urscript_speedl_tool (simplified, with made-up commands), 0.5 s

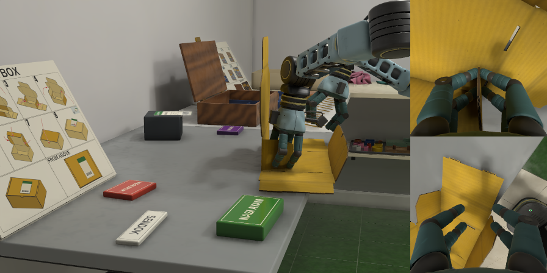R 331 271 1587, -34 94 -9, 92 35 14, 46, tips 18 -31 130, 19 31 131, -19 30 130, -19 -30 131. L 180 321 1303, -17 99 -2, 17 1 -99, 0, tips 18 7 127, 19 -6 127, -19 -3 126, -19 10 127. Base. Camera 1139, 0 19 98, 100 1 0

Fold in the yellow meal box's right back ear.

right: speedl(in_tool([-0.003, 0.074, 0.004, 0.25, 0.20, -0.65]), a=5)
right: rq_move(123)
right: set_thumb([0.000, -0.008, 0.001])
right: set_index([0.000, 0.010, 0.001])
right: set_middle([0.000, 0.012, 0.001])
right: set_ring([0.000, -0.013, 0.001])
left: speedl(in_tool([0.000, 0.000, 0.000, 0.00, 0.00, 0.00]), a=5)
left: rq_move(255)
left: set_thumb([0.000, 0.000, 0.000])
left: set_index([0.000, 0.000, 0.000])
left: set_middle([0.000, 0.000, 0.000])
left: set_ring([0.000, 0.000, 0.000])
set_base([0.000, 0.000, 0.000])
